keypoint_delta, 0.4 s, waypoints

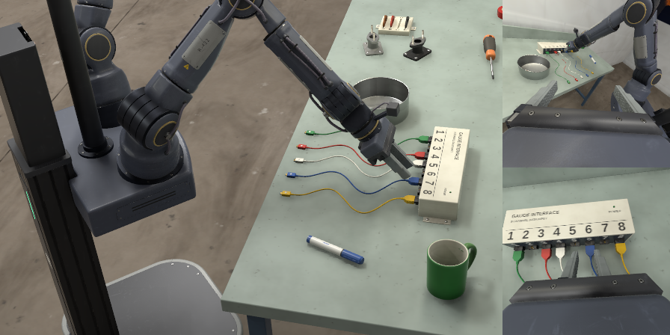R 242 1187 1516, 63 76 -18, -28 1 -96, 29. L -111 966 1995, 34 31 -89, -86 -28 -43, 110. Camera 1242, -6 60 79, 100 9 0

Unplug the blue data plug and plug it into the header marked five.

R502502500501499498500499498 L500500500500500500500500500
